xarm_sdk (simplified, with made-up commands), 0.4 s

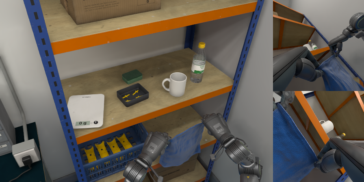R 596 -413 827, 74 -33 -59, 67 20 72, 0, tips 17 45 148, 20 62 150, 7 54 75, -12 51 66, -26 50 60. L 586 -195 816, 42 -73 -54, -21 50 -84, 0, tips 18 -45 149, 20 -62 150, 7 -53 75, -12 -51 66, -26 -50 60. Camera -6 252 1682, 71 -34 -62, -45 -89 -2
right.set_servo_cartesian([595.6, -412.9, 826.8, 129.4, 21.8, 82.8])
right.set_gripper_position(0)
right.move_thumb(17.1, 44.9, 148.4)
right.move_index(20.3, 62.4, 149.9)
right.move_middle(7.4, 53.6, 74.6)
right.move_ring(-11.8, 50.8, 66.4)
right.move_little(-26.3, 49.7, 60.3)
left.set_servo_cartesian([586.4, -195.3, 815.9, -122.5, 3.1, -152.2])
left.set_gripper_position(0)
left.move_thumb(17.9, -45.2, 148.7)
left.move_index(19.5, -62.3, 149.7)
left.move_middle(7.3, -53.5, 74.7)
left.move_ring(-11.8, -51.2, 66.4)
left.move_little(-26.2, -49.6, 60.2)

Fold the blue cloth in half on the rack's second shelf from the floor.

right.set_servo_cartesian([659.2, -448.2, 822.4, 112.6, 13.2, 69.4])
right.move_thumb(19.1, 58.3, 143.8)
right.move_index(22.1, 49.0, 145.1)
right.move_middle(7.4, 52.8, 74.9)
right.move_ring(-12.0, 51.1, 66.2)
right.move_little(-25.6, 49.3, 60.8)
left.set_servo_cartesian([652.1, -228.0, 810.7, -115.1, 1.3, -145.1])
left.move_thumb(19.1, -58.8, 144.8)
left.move_index(21.7, -48.5, 144.6)
left.move_middle(7.2, -53.2, 75.3)
left.move_ring(-12.0, -51.5, 66.2)
left.move_little(-25.7, -49.6, 60.1)
